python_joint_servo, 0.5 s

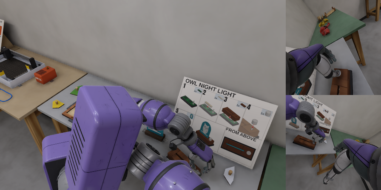R joints 155 26 -78 132 -85 100 -74, 354 -10 245, 0 0 -100, 100 0 0, 96, tips 15 -12 123, 21 106 124, 4 106 125, -13 107 122. L joints 116 52 -81 111 79 -60 17, 533 107 76, 0 -1 -100, -72 69 0, 32, tips 15 -23 124, 24 -69 126, 6 -70 125, -10 -41 66. Torso joints 346. Base. Camera 145 -329 892, 26 74 -62, 94 -35 -2
right.servo_j([2.714, 0.458, -1.355, 2.300, -1.488, 1.749, -1.299])
right.gripper.move(0.096)
right.move_thumb(0.015, -0.012, 0.123)
right.move_index(0.021, 0.106, 0.124)
right.move_middle(0.004, 0.106, 0.125)
right.move_ring(-0.013, 0.107, 0.122)
left.servo_j([2.032, 0.905, -1.412, 1.931, 1.372, -1.042, 0.295])
left.gripper.move(0.032)
left.move_thumb(0.015, -0.023, 0.124)
left.move_index(0.024, -0.069, 0.126)
left.move_middle(0.006, -0.070, 0.125)
left.move_ring(-0.010, -0.041, 0.066)
torso.move(0.346)
base.move(0.000, 0.000, 0.000)

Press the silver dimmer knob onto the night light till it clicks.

right.servo_j([2.715, 0.458, -1.353, 2.300, -1.486, 1.750, -1.298])
left.servo_j([2.042, 0.912, -1.400, 1.939, 1.386, -1.056, 0.293])
left.gripper.move(0.029)
left.move_thumb(0.015, -0.026, 0.125)
left.move_ring(-0.010, -0.041, 0.065)
